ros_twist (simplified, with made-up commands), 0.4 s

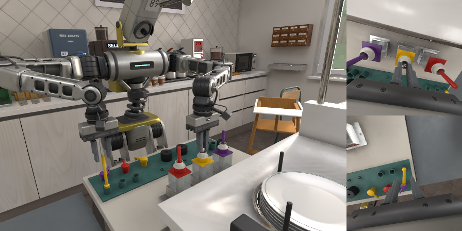R 326 -281 948, 0 0 -100, 2 -100 0, 30. L 490 12 953, 0 0 -100, 2 -100 0, 13. Base. Camera 977 -457 1279, -78 56 -30, 59 81 -2

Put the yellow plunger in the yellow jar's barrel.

right_twist: {linear: {x: 0.001, y: 0.000, z: -0.054}, angular: {x: 0.00, y: 0.00, z: 0.00}}
right_gripper: {position: 0.030}
left_twist: {linear: {x: 0.000, y: 0.001, z: -0.007}, angular: {x: 0.00, y: 0.00, z: 0.00}}
left_gripper: {position: 0.010}
cmd_vel: {linear: {x: 0.000, y: 0.000}, angular: {z: 0.000}}
